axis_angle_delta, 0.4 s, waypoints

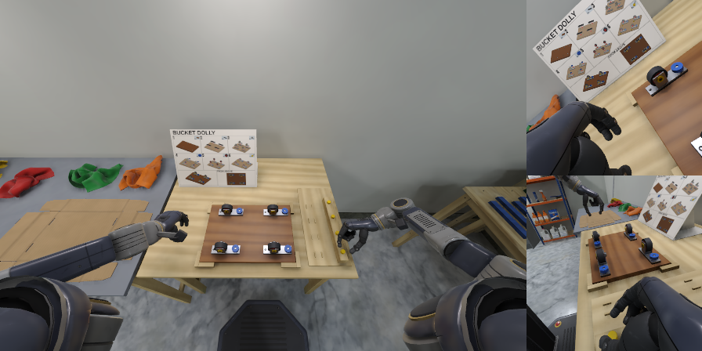R 342 -310 87, -60 36 -71, 50 86 1, 15, tips 15 25 124, 15 68 125, 6 44 75, -10 40 66, -21 39 60. L 381 301 138, 0 0 -100, -100 0 0, 42, tips 15 -18 124, 24 -75 125, 6 -76 125, -10 -40 66, -21 -40 59. Base. Head 0 49. Camera 111 -1 757, 66 0 -75, 0 -100 0

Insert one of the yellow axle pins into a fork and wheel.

right position: 0.0 -0.1 -0.2; rotation: 0.22 0.96 0.15 0.5; gripper: 1.6; thumb: 0.0 0.0 0.0; index: 0.0 0.0 0.0; middle: 0.0 0.0 0.0; ring: 0.0 0.0 0.0; little: 0.0 0.0 0.0
left position: 0.0 0.0 0.0; gripper: 4.2; thumb: 0.0 0.0 0.0; index: 0.0 0.0 0.0; middle: 0.0 0.0 0.0; ring: 0.0 0.0 -0.1; little: 0.0 0.0 0.0
base: 0.0 0.0 0.0
head: -0.1 -0.1
